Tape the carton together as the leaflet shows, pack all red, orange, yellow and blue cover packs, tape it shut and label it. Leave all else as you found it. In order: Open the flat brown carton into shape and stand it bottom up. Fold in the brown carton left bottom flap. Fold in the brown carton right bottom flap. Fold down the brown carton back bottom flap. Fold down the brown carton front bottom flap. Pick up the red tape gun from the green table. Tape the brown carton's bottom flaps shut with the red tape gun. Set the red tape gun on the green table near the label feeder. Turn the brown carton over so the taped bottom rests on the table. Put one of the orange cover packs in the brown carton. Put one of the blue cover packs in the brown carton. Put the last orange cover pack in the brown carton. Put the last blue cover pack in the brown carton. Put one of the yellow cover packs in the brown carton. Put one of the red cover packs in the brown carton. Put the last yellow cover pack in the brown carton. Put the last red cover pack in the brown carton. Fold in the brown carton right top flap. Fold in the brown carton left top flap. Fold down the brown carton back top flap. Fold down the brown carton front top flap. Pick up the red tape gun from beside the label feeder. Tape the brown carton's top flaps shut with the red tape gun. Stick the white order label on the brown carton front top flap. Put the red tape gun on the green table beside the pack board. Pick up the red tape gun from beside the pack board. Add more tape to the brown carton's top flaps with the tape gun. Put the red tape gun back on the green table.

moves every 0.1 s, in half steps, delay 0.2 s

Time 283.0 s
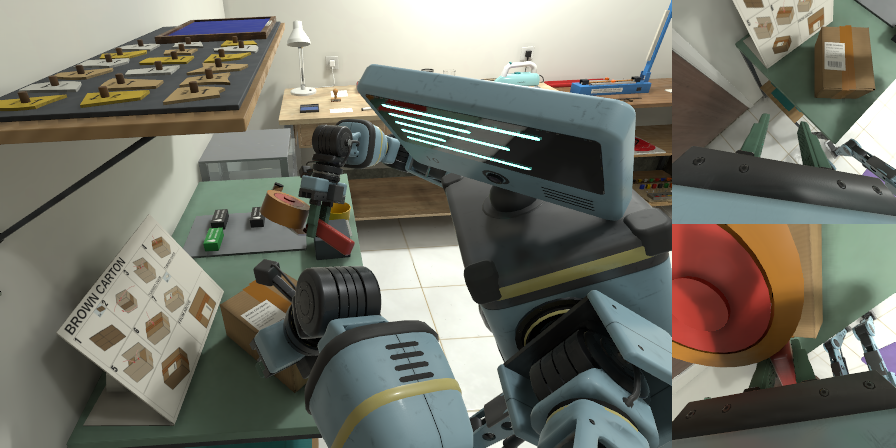C531 R481635461474583451565552554022e546618538 L474623362459584536584519551040e527591272

R412498533447550502500 L501530559470560522500e454476547
R407498537444546499500 L501532564470562522500
R406498538443542498500 L502532565471562520500
R406498538441538497500 L501534567472560518500
R405498540437536496500 L502534569471562520500
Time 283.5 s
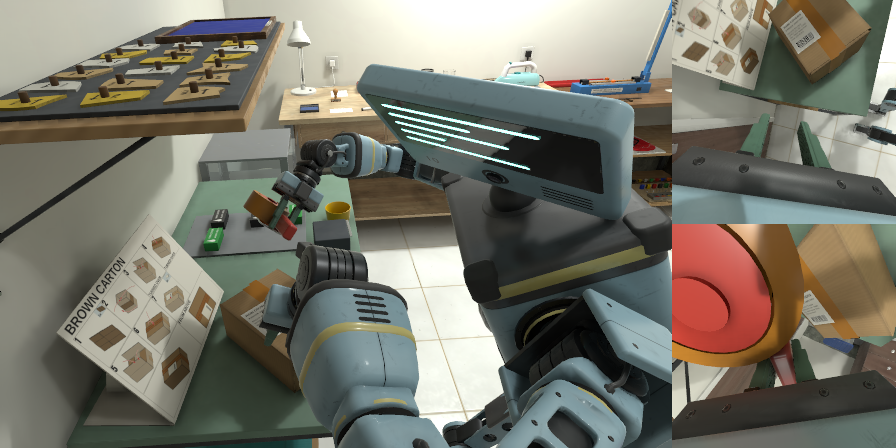C531 R457636470450555433578563493022e551626539 L475631378463586534590542491040e514587285

R404498542436532493500 L502534569471564520500e454488570
R405498543434526492500 L502534569472562518500e459490571
R411496541434522492500 L502534569472562518500e461492575
R415498539433518491500 L502536569473564516500
R418494538430512492500 L501532571475564518500
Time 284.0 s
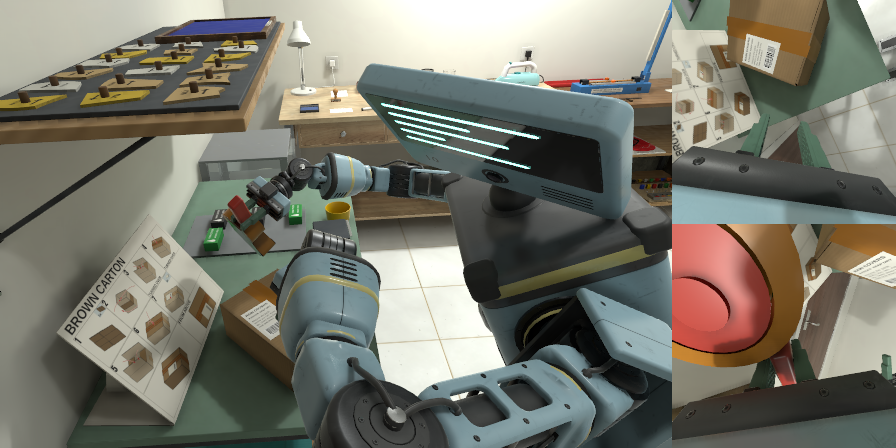C531 R432636480434517427573535442022e544640531 L475641397467589531559545433040e501585304

R424500535430508492500 L502534569475564518500
R433500532431504493500 L501532567475564518500
R449506522439500495500 L502532565476566516500e482504571
R479526504462500497500 L503530563477566514500
R506546487482500498500 L502530562479566515500
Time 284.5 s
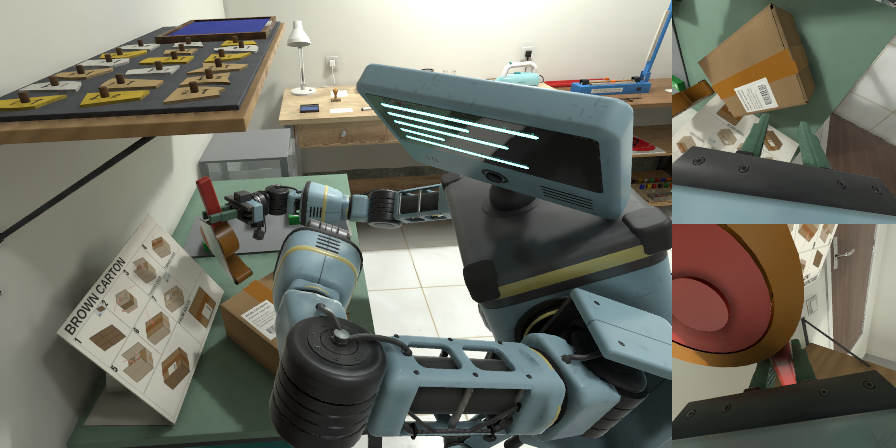C531 R413636489429477433570488430022e528650512 L475649416471592528502530405040e493586325

R512534488 L504528559479566515500
R507512493 L503526556479566515500
R501496498 L501524552479566515500
L500522545480562513500
R500496500500500500500 L502514527488540509500
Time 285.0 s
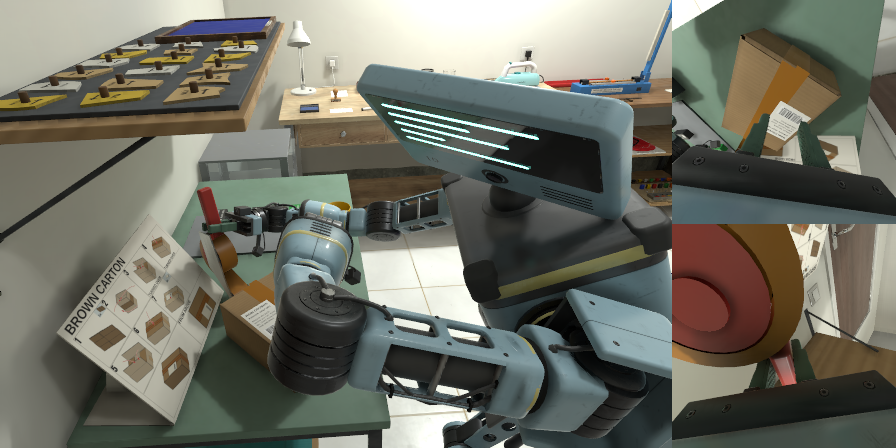C531 R414643487429473435570482431022e529655509 L475657432475593525443507418040e491590342

L501504510
hold
hold
hold
hold
